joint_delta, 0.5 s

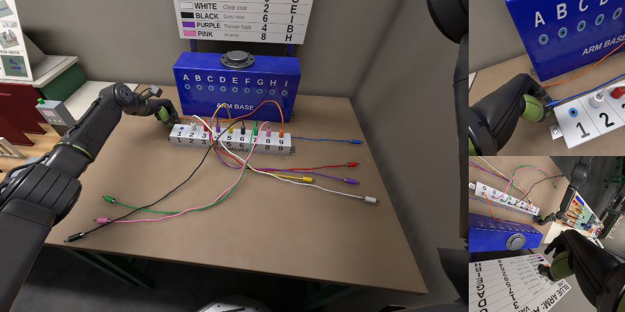R joints 124 14 -77 28 105 -96 -120, 634 -161 475, 80 -2 -60, -39 74 -54, 15, tips 15 26 124, 15 68 125, 6 44 74, -10 40 66, -21 39 60. L joints 67 15 -48 40 72 -56 1, 697 109 15, -11 -39 -91, -97 26 0, 0, tips 15 -34 124, 17 -55 125, 6 -43 66, -10 -40 59, -21 -40 53. Torso joints 388. Base. Head -8 49. Camera 101 -11 504, 65 -9 -75, -14 -99 0

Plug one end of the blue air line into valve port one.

R500501500502500500501499t500500500i500499500m500500500r500500500l500500500 L564484491385487481367499t502487496i501513495m500499497r500498497l500499498 B500500500
